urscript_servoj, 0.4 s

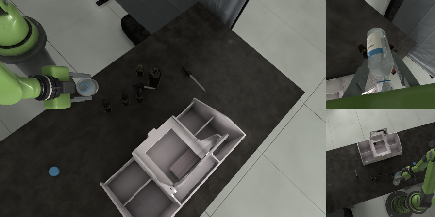R joints 20 35 144 -92 -48 56, 246 68 137, 7 65 -76, -68 59 44, 56. Camera 573 -14 766, -18 31 -93, 69 72 11
servoj([0.3577, 0.6140, 2.5124, -1.6141, -0.8362, 0.9753])
rq_move(117)

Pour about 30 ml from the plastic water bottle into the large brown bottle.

servoj([0.1382, 0.6469, 2.5037, -1.4632, -0.9545, 1.3445])
rq_move(138)
